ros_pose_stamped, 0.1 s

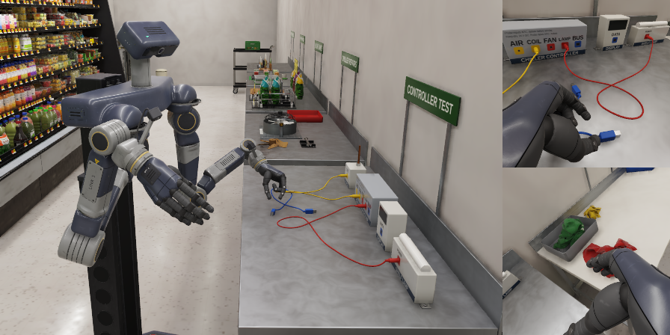R 383 -446 317, 58 52 -63, 59 -80 -11, 96, tips 15 -12 123, 21 106 124, 4 106 125, -13 107 122, -28 104 102. L 405 293 56, 14 -65 -75, -99 -13 -7, 13, tips 15 -27 124, 15 -67 126, 7 -43 74, -10 -40 66, -21 -39 60. Base. Camera 743 -1393 706, -24 92 -30, 97 25 1
right_pose: {position: {x: 0.3829, y: -0.4460, z: 0.3167}, orientation: {x: -0.863, y: -0.262, z: -0.392, w: 0.180}}
right_gripper: {position: 0.0960}
right_thumb: {thumb_x: 0.0149, thumb_y: -0.0120, thumb_z: 0.1231}
right_index: {index_x: 0.0211, index_y: 0.1056, index_z: 0.1242}
right_middle: {middle_x: 0.0039, middle_y: 0.1063, middle_z: 0.1253}
right_ring: {ring_x: -0.0125, ring_y: 0.1067, ring_z: 0.1216}
right_little: {little_x: -0.0282, little_y: 0.1044, little_z: 0.1022}
left_pose: {position: {x: 0.4047, y: 0.2926, z: 0.0562}, orientation: {x: 0.694, y: -0.628, z: 0.285, w: 0.207}}
left_gripper: {position: 0.0134}
left_thumb: {thumb_x: 0.0153, thumb_y: -0.0266, thumb_z: 0.1244}
left_index: {index_x: 0.0153, index_y: -0.0669, index_z: 0.1256}
left_middle: {middle_x: 0.0067, middle_y: -0.0432, middle_z: 0.0736}
left_ring: {ring_x: -0.0101, ring_y: -0.0402, ring_z: 0.0661}
left_little: {little_x: -0.0213, little_y: -0.0393, little_z: 0.0596}
base: {forward: 0.0000, left: 0.0000, turn_left: 0.000}

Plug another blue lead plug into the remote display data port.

right_pose: {position: {x: 0.3828, y: -0.4461, z: 0.3167}, orientation: {x: -0.863, y: -0.262, z: -0.392, w: 0.180}}
left_pose: {position: {x: 0.4055, y: 0.2878, z: 0.0478}, orientation: {x: 0.686, y: -0.639, z: 0.282, w: 0.207}}
left_gripper: {position: 0.0135}
left_thumb: {thumb_x: 0.0152, thumb_y: -0.0267, thumb_z: 0.1244}
left_index: {index_x: 0.0149, index_y: -0.0664, index_z: 0.1255}
left_middle: {middle_x: 0.0066, middle_y: -0.0432, middle_z: 0.0735}
left_ring: {ring_x: -0.0102, ring_y: -0.0402, ring_z: 0.0659}
left_little: {little_x: -0.0210, little_y: -0.0394, little_z: 0.0597}
base: {forward: 0.0001, left: 0.0000, turn_left: 0.000}
